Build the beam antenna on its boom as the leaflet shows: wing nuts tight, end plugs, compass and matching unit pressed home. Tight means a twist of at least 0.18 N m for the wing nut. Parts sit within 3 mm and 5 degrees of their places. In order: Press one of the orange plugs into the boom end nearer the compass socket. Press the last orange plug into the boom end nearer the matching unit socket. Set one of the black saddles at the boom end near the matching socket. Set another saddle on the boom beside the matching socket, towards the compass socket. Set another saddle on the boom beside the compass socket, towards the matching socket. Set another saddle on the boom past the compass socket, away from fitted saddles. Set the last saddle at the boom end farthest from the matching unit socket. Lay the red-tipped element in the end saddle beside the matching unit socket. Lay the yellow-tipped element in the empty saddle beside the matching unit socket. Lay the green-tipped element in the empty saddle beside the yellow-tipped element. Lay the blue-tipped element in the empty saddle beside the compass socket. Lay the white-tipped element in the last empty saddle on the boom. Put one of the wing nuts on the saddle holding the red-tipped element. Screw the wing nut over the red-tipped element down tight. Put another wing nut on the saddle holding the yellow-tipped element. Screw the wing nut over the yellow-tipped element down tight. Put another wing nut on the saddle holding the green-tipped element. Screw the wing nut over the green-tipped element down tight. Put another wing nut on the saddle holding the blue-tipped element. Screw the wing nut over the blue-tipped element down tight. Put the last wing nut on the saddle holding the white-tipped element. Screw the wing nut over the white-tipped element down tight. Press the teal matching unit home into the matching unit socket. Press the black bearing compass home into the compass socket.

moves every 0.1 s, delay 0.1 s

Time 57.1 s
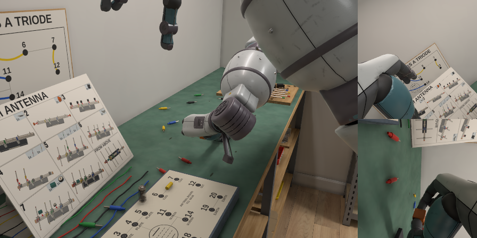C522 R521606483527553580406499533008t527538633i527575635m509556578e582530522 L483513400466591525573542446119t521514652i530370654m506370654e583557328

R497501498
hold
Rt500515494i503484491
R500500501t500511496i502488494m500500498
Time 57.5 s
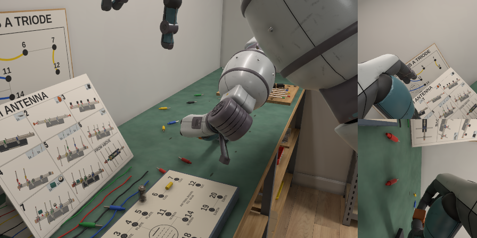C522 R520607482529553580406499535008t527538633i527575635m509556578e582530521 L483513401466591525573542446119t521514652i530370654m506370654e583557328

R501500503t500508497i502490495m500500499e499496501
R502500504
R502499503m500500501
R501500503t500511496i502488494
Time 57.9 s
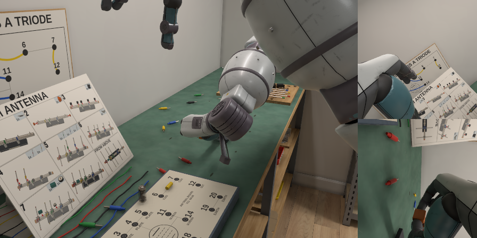C522 R520607483529553580406499535009t526537633i527575636m509556577e582529521 L484513400466591525573542446119t521514652i530370654m506370654e583557328

Rt500513496i502486493
Rt500515495i503485492
Rt500517494i503483491
Rt501518493i504482490
Rt501519492i504481489
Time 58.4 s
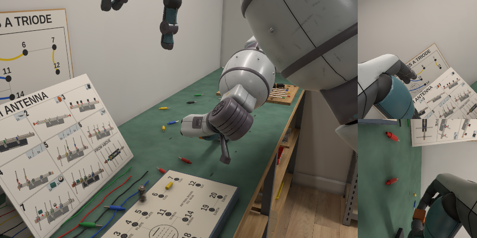C522 R520607483529553580406499535008t527537633i527575635m509556578e582529521 L483513400466591525573542446119t521514652i530370654m506370654e583557328

hold
R499500499500501500500i500481489
R498499496500502500500e498496491
R498493495500502500500t501517493i502482490e496488490
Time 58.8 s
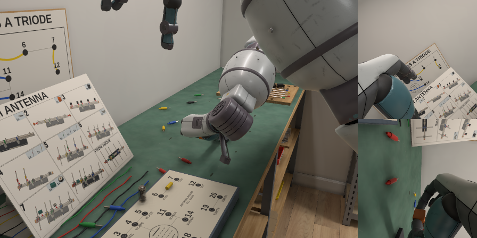C522 R520607482530553579407499536008t526537633i528575635m509556578e582529520 L484513400466591525573542446119t521514652i530370654m506370654e583557328

R498485497t502513496i501486493m500500499e495480495
R500482500t501509497i500489495e496479501
R503484504i501490495e497481505
R505490511m500500501e499486511
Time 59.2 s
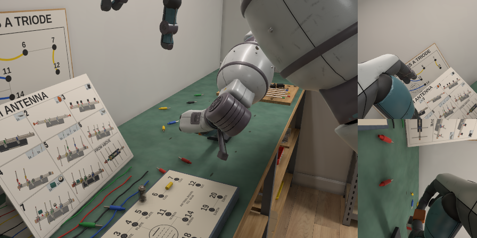C522 R520602481531553579407498537008t525537634i527575635m509556577e581523519 L483513400466591525573542446119t521514652i530370654m506370654e583557328

R507497515t502510497e500491515
R507501515
R505502511
hold
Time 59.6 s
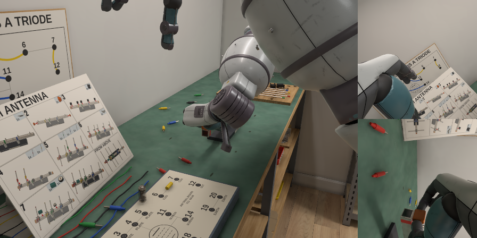C522 R523600486530553579407499537009t526536634i527575635m509556578e581519524 L484513401466591525573542446119t521514652i530370654m506370654e583557328

hold
hold
hold
hold
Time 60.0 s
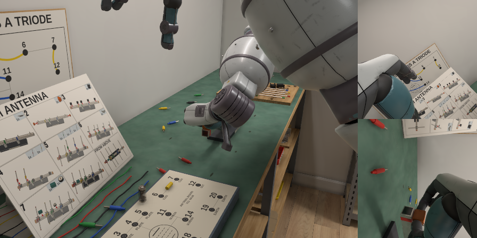C522 R523600488531553579407499537009t526536634i527574635m509556578e581519525 L484513400466591525573542446119t521514652i530370654m506370654e583557328

R500501501
R500501500499500500500
R500502500
hold
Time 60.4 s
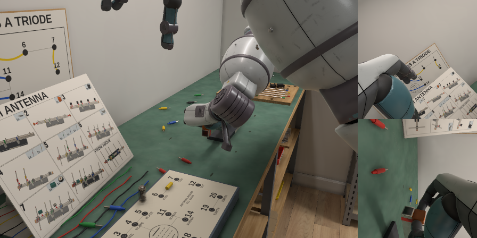C522 R523600488531553579407499537009t526536634i527574635m509556578e581519526 L483513400466591525573542446119t521514652i530370654m506370654e583557328

hold
R500500500t501513495i502488495
hold
hold
hold
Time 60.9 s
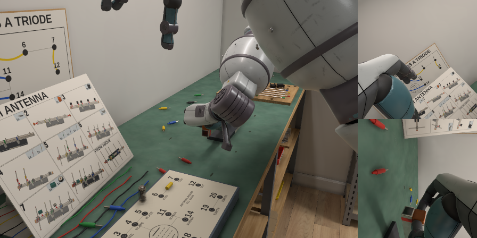C522 R523601488531554579407499537009t526536634i527574635m509556578e581519526 L483513400466591525573542446119t521514652i530370654m506370654e583557328

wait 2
Rt501507497i501493497
Rt500501500i500499500
Rt500499500i500501500
hold
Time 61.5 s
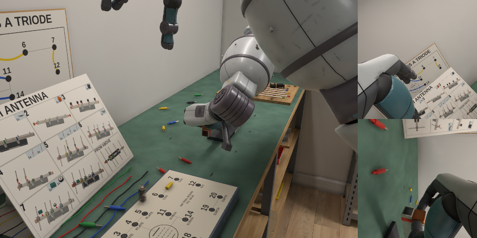C522 R523601488531554579407499537010t526535634i526575636m509556578e581519526 L483513400466591525573542446119t521514652i530370654m506370654e583557328

Rt500499499i500500499
Rt500499500i500501500
Rt500495500i499504499
Rt500492500i499511499m500499506
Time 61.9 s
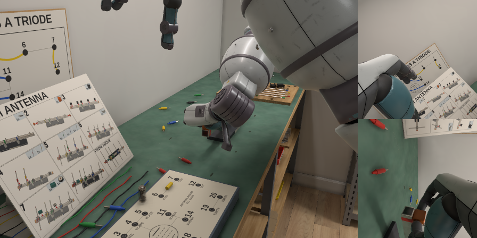C522 R523601488531554579407499537013t525534634i526577636m509556578e581519526 L483513400466591525573542446119t521514652i530370654m506370654e583557328

Rt499494499m500499507
Rt499499499i499505500m500500507
Rt499503500m500500507
Rm500500506
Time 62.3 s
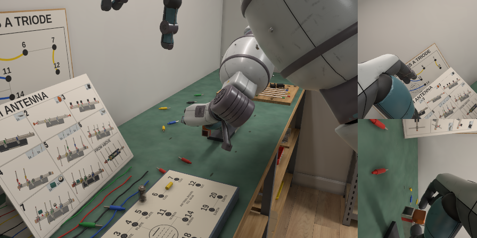C522 R523601488531553579407499537023t525528633i525587635m509556586e581519526 L483513400466591525573542446119t521514652i530370654m506370654e583557328

Rm500499506
hold
R500500499498500501500
R500500499493500504500e505510517
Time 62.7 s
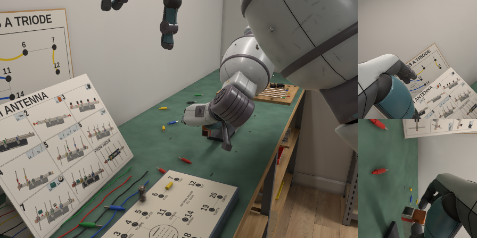C522 R523601488531554579407499537020t524530634i525586635m509554592e581519526 L483513400466591525573542446119t521514652i530370654m506370654e583557328

R501499499488500506500e509518528
R501500501486501506500e512523532
R501500501486500506500e513524530
R501501500487500507500e515526528
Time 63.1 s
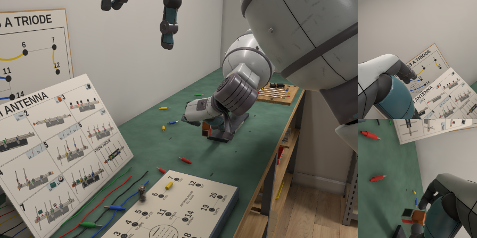C522 R523601487526568568407498538020t524530634i525586635m509554593e584525535 L484513400466591525573542446119t521514652i530370654m506370654e583557328

R500500499489500506500e513522522
hold
hold
hold
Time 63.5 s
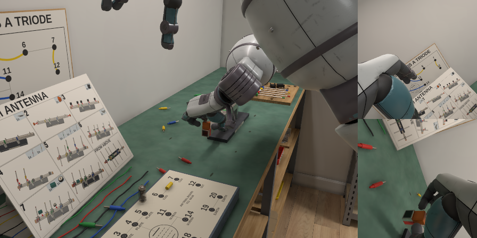C522 R523601486522578559407497538020t524530634i525586635m509554593e589533544 L484513401466591525573542446119t521514652i530370654m506370654e583557328

R500501501e502506501
R500501503e503509502
Re503507502
hold
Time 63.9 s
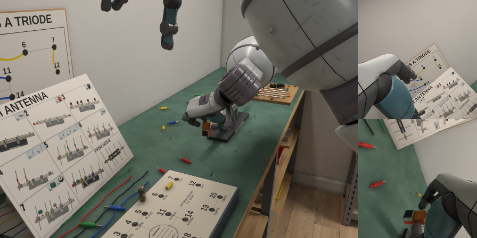C522 R523602487522577560407497538020t524530634i525586635m509554593e589535544 L483513400466591525573542446119t521514652i530370654m506370654e583557328

hold
hold
hold
hold
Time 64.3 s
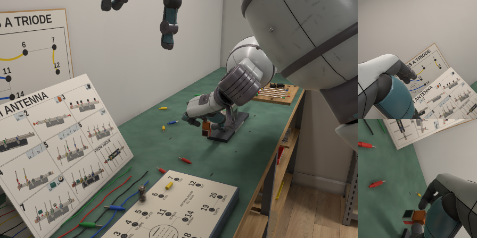C522 R523602487522577560407497538020t524530634i525586635m509554593e590535544 L483513400466591525573542446119t521514652i530370654m506370654e583557328

Rt500503500i501497500
Rt500504500i501495500
hold
Rt500503500i500495500
Ri500495500
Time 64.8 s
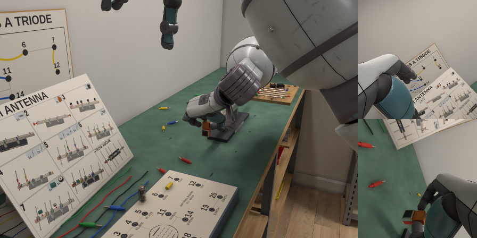C522 R523602487522577560407497538014t524534634i526581635m509554593e590535544 L483513400466591525573542446119t521514652i530370654m506370654e583557328

Ri500495500
Rt500502499i501495500
Rt500501499i500498499
Rt500506497i501494497m500500497
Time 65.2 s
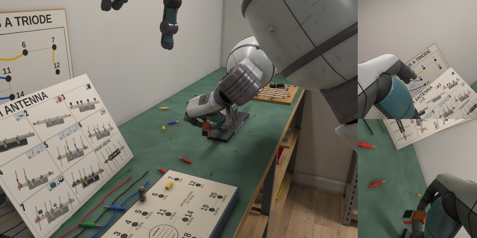C522 R523602487522577560407497538010t524535633i526577636m509554593e590535544 L483513400466591525573542446119t521514652i530370654m506370654e583557328

Rt501511495i502490494m500499496
Rt501512495i502489494
Rt501513495i502488495m500500496e502507500
R500499500m500500496
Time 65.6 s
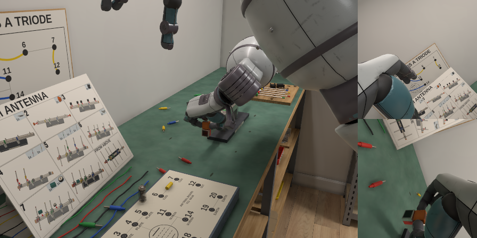C522 R523602487522577560407497538007t524537632i527576634m509554589e590535544 L483513400466591525573542446119t521514652i530370654m506370654e583557328

Rt502513496m500500496
Rm500500496
hold
Rm500500496
